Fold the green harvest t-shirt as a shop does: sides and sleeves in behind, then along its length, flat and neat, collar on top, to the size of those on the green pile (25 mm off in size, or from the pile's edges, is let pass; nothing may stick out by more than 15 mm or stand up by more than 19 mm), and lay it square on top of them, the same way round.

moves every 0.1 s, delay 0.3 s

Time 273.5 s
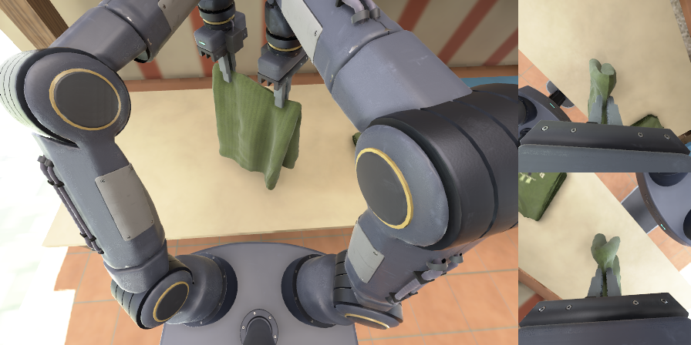C559 R516583349504600507445508417007e536531270 L483583370504600507556492583008e449537295

R502499508502486499500 L494499491502487499500
R502499508502487499500 L495499492502487499500
R502499509502488499500 L496499492502487500500
R501499509502488500500 L497499492502488500500
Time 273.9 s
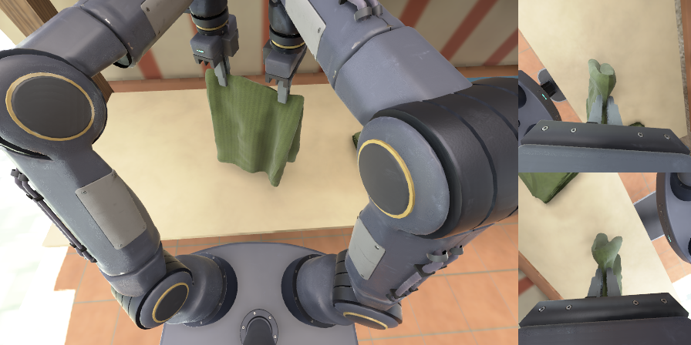C559 R517583353504599510464511407007e536531271 L481583367504599510537489592008e446535289

R500500508502488500500 L497499493501489500500
R500499507502489500500 L497499494501489500500
R500499508502490500500 L498499494502489500500
R500499508502490500500 L499499493502490500500
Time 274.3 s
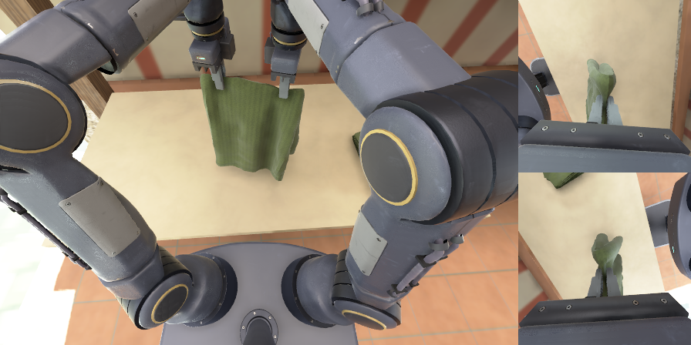C559 R518583357502599513481513403007e538531274 L479583364502599514519486597008e444533285

R499499507502490500500 L499498494502491500500
R499499506502491500500 L498499495501491500500
R499499505501492500500 L499499495501492500500
R500499503
